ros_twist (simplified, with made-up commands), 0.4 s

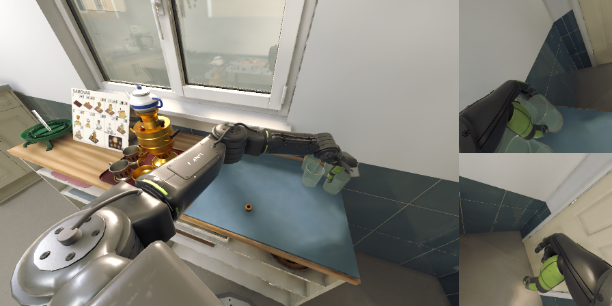R 341 -442 302, -1 -1 -100, 88 -48 0, 38, tips 15 10 124, 15 84 125, 6 43 74, -10 40 66, -22 39 60. L 669 -43 92, 17 -11 -98, -79 57 -20, 62, tips 15 -8 124, 24 -84 125, 7 -85 125, -10 -41 57, -21 -41 51. Base. Head 37 40. Camera 90 49 555, 61 46 -64, 60 -80 0

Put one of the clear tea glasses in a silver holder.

right_twist: {linear: {x: 0.001, y: 0.000, z: 0.000}, angular: {x: 0.00, y: 0.00, z: 0.00}}
right_gripper: {position: 0.038}
right_thumb: {thumb_x: 0.000, thumb_y: 0.000, thumb_z: 0.000}
right_index: {index_x: 0.000, index_y: 0.000, index_z: 0.000}
right_middle: {middle_x: 0.000, middle_y: 0.000, middle_z: 0.000}
right_ring: {ring_x: 0.000, ring_y: 0.000, ring_z: 0.000}
right_little: {little_x: 0.000, little_y: 0.000, little_z: 0.000}
left_twist: {linear: {x: -0.003, y: 0.013, z: 0.161}, angular: {x: 0.01, y: 0.03, z: 0.00}}
left_gripper: {position: 0.047}
left_thumb: {thumb_x: 0.000, thumb_y: 0.000, thumb_z: 0.000}
left_index: {index_x: 0.000, index_y: 0.000, index_z: 0.000}
left_middle: {middle_x: 0.000, middle_y: 0.000, middle_z: 0.000}
left_ring: {ring_x: 0.001, ring_y: -0.004, ring_z: -0.003}
left_little: {little_x: -0.001, little_y: -0.002, little_z: -0.002}
cmd_vel: {linear: {x: 0.000, y: 0.000}, angular: {z: 0.000}}
head: {pan: 0.00, tilt: 0.00}
